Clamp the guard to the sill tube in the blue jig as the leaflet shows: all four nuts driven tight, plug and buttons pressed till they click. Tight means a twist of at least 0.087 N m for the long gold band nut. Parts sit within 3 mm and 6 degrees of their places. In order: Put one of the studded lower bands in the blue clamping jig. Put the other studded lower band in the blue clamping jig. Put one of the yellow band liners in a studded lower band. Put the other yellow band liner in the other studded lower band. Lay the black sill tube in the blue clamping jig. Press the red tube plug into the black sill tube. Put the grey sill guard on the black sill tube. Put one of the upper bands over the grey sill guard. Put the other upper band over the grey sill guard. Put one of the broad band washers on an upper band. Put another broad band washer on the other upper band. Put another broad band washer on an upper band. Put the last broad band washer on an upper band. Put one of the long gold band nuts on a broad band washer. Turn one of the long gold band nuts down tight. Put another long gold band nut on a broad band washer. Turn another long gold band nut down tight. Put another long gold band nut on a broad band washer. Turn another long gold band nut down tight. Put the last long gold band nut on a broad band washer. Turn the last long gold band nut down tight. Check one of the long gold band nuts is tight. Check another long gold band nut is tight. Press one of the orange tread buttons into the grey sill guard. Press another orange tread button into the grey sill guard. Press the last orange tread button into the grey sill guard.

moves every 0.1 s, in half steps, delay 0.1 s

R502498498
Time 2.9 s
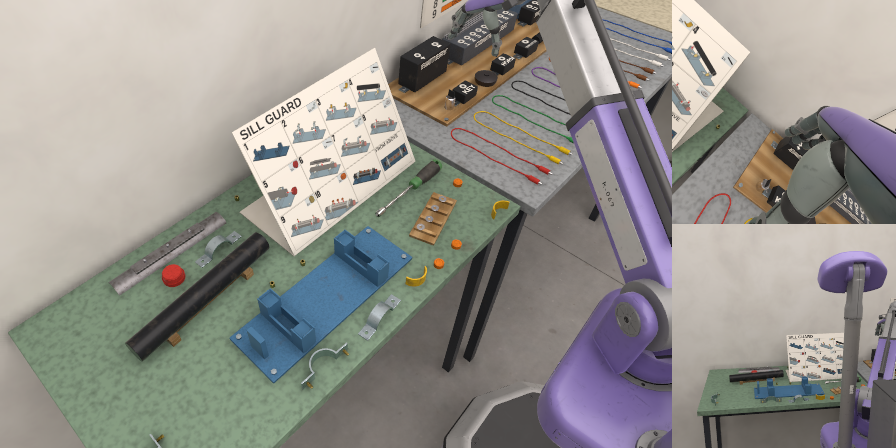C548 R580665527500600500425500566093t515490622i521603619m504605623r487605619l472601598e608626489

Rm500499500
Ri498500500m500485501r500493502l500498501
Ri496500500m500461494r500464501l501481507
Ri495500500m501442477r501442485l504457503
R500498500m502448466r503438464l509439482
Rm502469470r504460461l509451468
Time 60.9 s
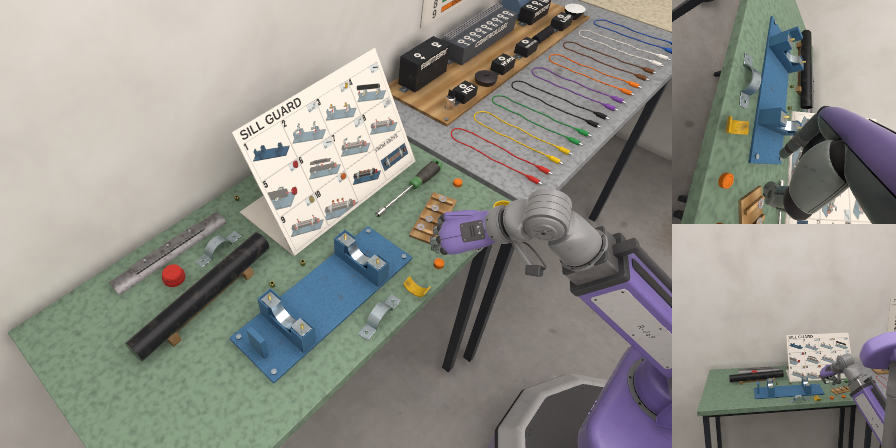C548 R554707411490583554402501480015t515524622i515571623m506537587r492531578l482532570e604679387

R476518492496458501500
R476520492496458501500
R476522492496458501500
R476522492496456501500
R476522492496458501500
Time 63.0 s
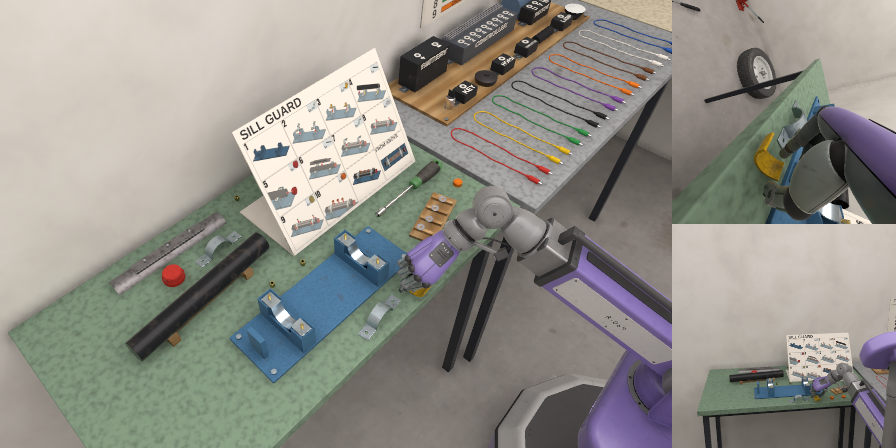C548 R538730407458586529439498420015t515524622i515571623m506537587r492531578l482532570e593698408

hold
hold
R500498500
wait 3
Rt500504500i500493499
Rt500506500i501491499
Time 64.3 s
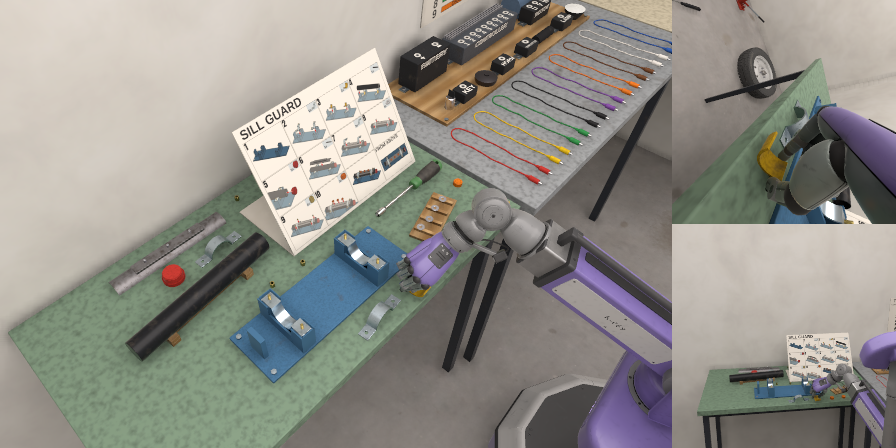C548 R538731407458586529439498420007t515529622i515566623m506537587r492531578l482532570e593698407

Ri501491498m500498496r500499496l502499496
Rt501508498i502490498m500498496r500499496l502499496
Rm500498496r500499496l502500496
Rm500498496r500499496l501499496
Rm500499496r500499496l501499496
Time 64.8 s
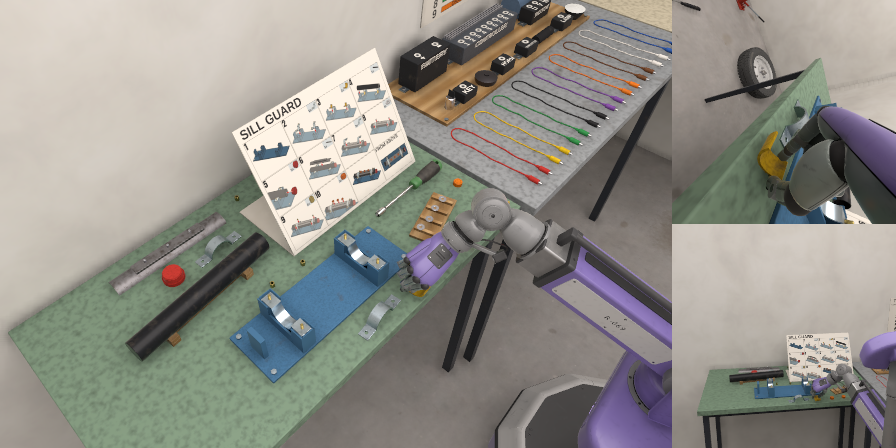C548 R538731408458586529439498420004t515530622i516565622m506534581r492530572l484531563e593698408

Rm500499496r500499496l500499496
R502496500m500499496r500499496
R502482500m501499496r500499496
R500462500m501499496r500500496l500501498
R487438496
R470424491i500492498m500500497r500500497
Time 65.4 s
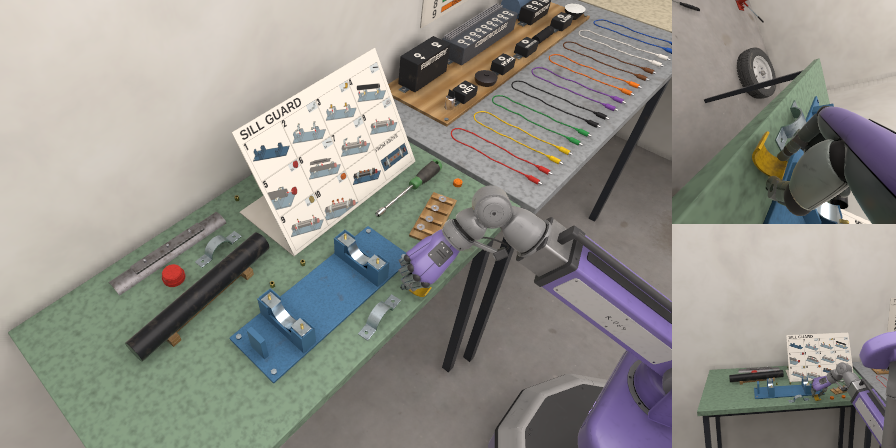C548 R538728407458586529439498420003t515530622i516564622m507532574r492528567l483530558e593696408

R444422483502502502500
R425430476503504504500m500501498r500500497
R412436470503506504500
R412442470503504506500
R416446473503504506500
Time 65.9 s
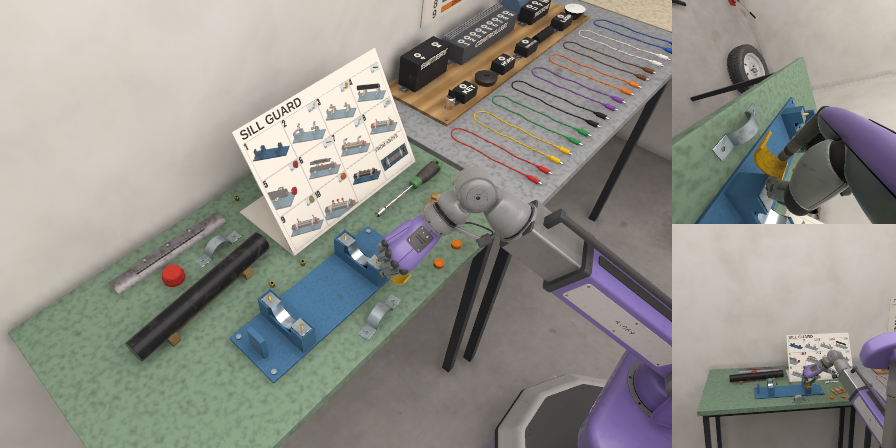C548 R524711403458585531438498422004t515530622i515564622m507533571r492528564l483531557e579680404

R425452476503504506500
R440460480503502506500
R455468485503502506500
R476482492
R493492497
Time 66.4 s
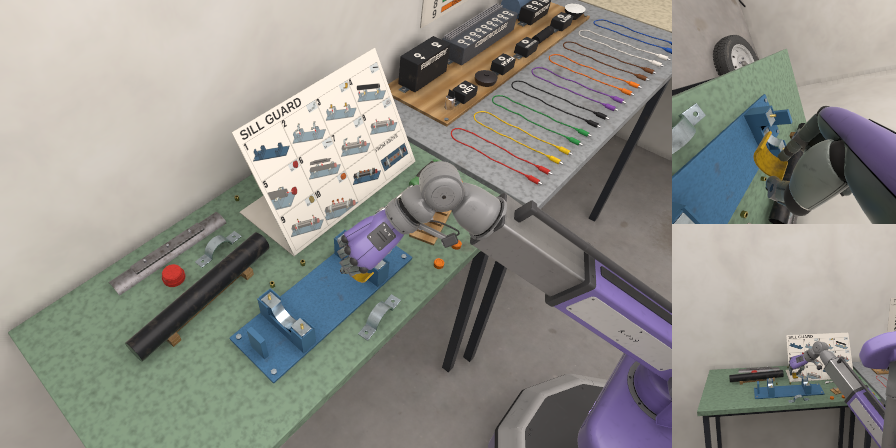C548 R506701397457583535436498423004t515530622i515564622m507533571r492528564l483531557e564671398

hold
hold
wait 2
R502508500e500510500
R502522500e500526500
R502540502e500542500
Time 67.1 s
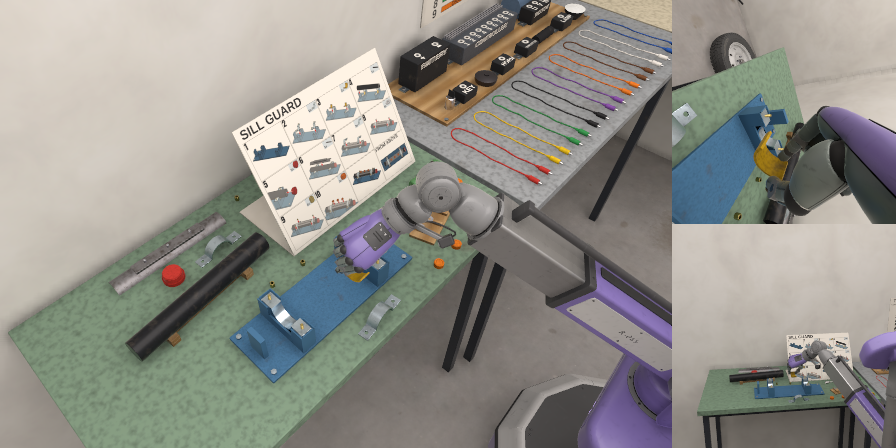C548 R505700397456583535435498424004t515530622i515564622m507533571r492528564l483531557e563671397

R502552502e500554500
R502560502e500562500
R502558500e500560500
R502552500e500554502
R502544500e500546500
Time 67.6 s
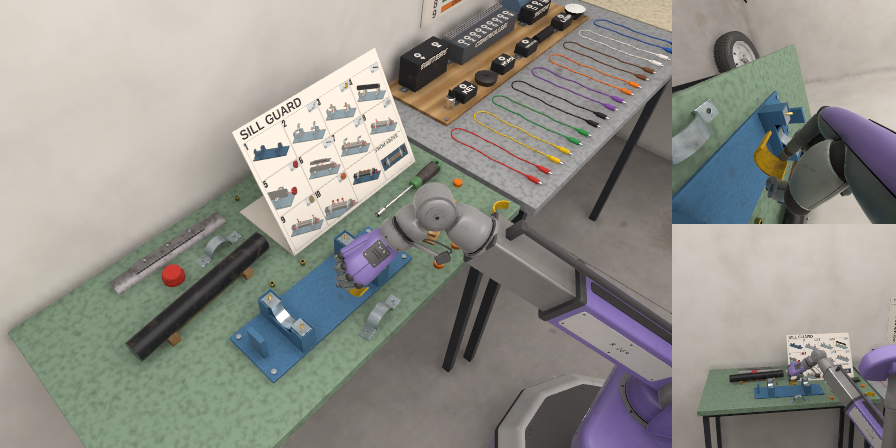C548 R505713397456583535435498424004t515530622i515564622m507533571r492528564l483531557e564684397

R502532502e498536500
R502516502e498520500
hold
hold
hold
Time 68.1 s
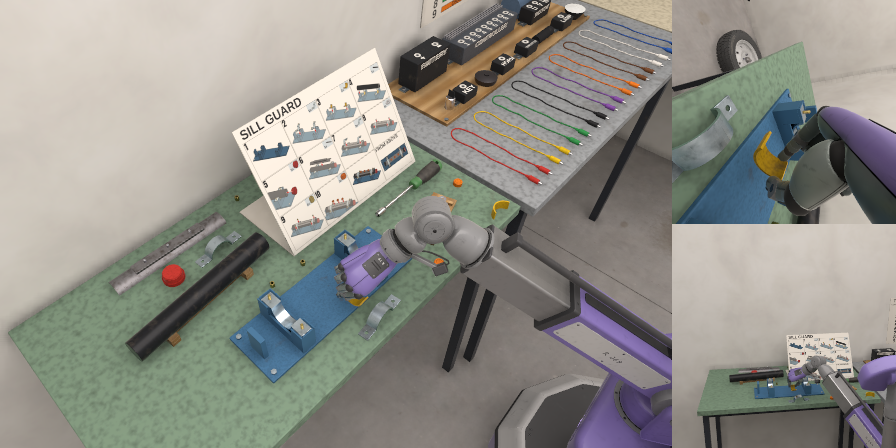C548 R505720397456583535435498424004t515530622i515564622m507533571r492528564l483531557e563690397

R478482491
R451466484502502502500
R420458473503504504500
R408466469503506506500
R399478464505506505500
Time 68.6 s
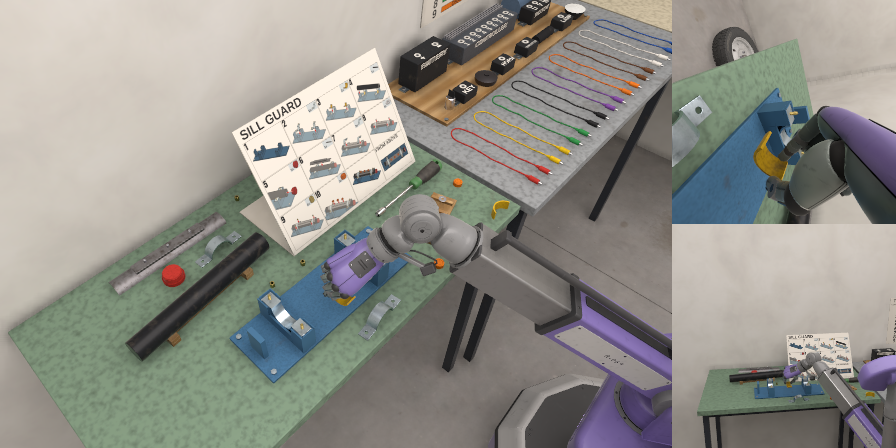C548 R497715394456582536434498424004t515530622i515564622m507533571r492528564l483531557e556686395

R397490466505506505500
R412506472503504506500
R433514477503502506500
R463512486
R487504494
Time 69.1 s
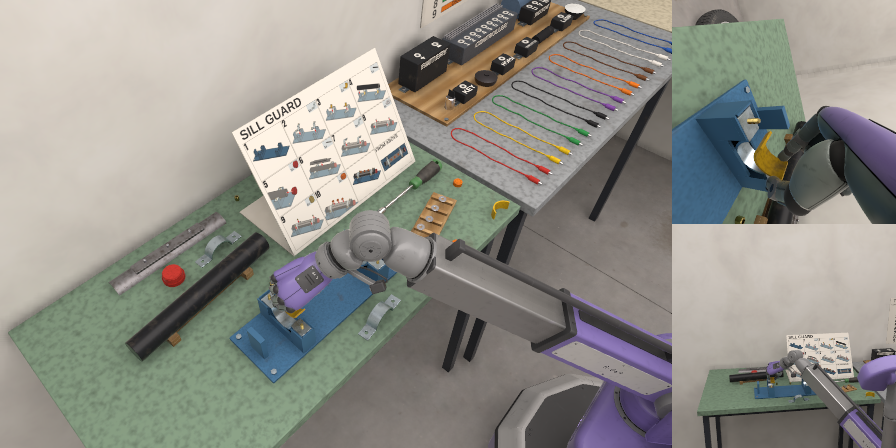C548 R474714387455580540432499427004t515530622i515564622m507533571r492528564l483531557e536684386

hold
hold
hold
R502510502490500491500
R503522504483502483500
